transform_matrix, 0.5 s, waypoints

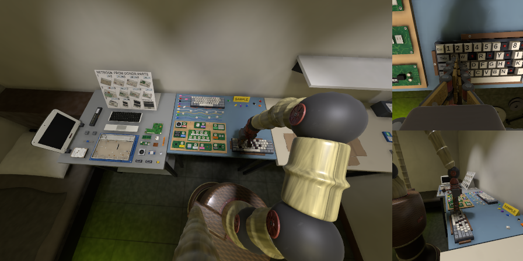R 471 100 53, 0 0 -100, 40 -92 0, 0. Base. Camera 33 222 919, 40 21 -89, 46 -89 0
matrix: 0.916 0.402 -0.001 0.471 0.402 -0.916 0.000 0.100 -0.001 0.000 -1.000 0.053; gripper: 0.000
base: 0.000 0.000 0.000

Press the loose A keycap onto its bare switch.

matrix: 0.916 0.402 0.000 0.471 0.402 -0.916 0.001 0.100 0.001 -0.001 -1.000 0.043
